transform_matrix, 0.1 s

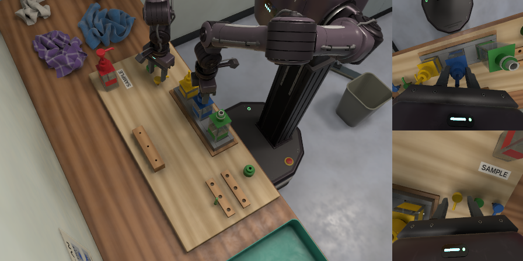R 452 -204 95, 12 0 -99, 37 -93 4, 47. L 379 4 171, 0 0 -100, 35 94 0, 37. Base. Camera 770 558 1168, -26 -40 -88, -86 50 3
right matrix: 0.923 0.368 0.116 0.452 0.370 -0.929 0.001 -0.204 0.108 0.042 -0.993 0.095; gripper: 0.047
left matrix: -0.937 0.349 0.005 0.379 0.349 0.937 -0.002 0.004 -0.005 0.000 -1.000 0.171; gripper: 0.037
base: 0.000 0.000 0.000

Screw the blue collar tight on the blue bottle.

right matrix: 0.926 0.359 0.115 0.452 0.362 -0.932 0.000 -0.204 0.107 0.041 -0.993 0.093
left matrix: -0.695 0.719 0.010 0.379 0.719 0.695 0.002 0.004 -0.006 0.008 -1.000 0.171; gripper: 0.032
